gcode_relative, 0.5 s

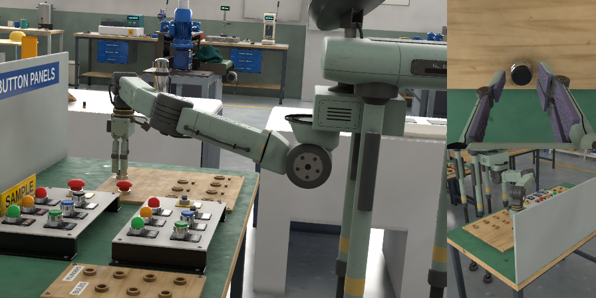R 776 -349 43, 0 0 -100, 0 100 0, 46. Base. Camera 253 1642 532, 11 -97 -20, -99 -12 6

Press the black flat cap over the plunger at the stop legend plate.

G91 G1 X0.1 Y-0.4 Z-8.5 A-0.4 B0.3 C0.0 S6.2
